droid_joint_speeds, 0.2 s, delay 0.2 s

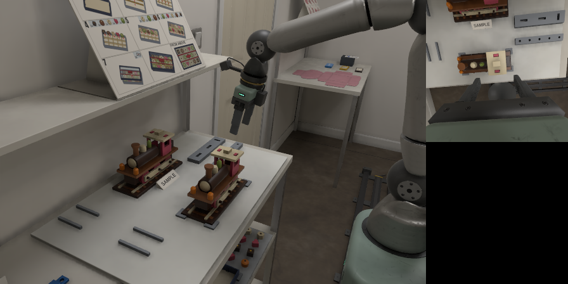R joints 12 4 15 110 -1 57 3, 486 16 234, 18 0 -98, 0 -100 0, 74. Torso joints 454. Base. Camera 164 837 591, 40 -81 -43, -89 -46 4

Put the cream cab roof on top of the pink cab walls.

[0.00, -0.03, 0.00, -0.01, 0.01, 0.07, 0.00, 0.28, 0.000, 0.000, 0.000, 0.00]
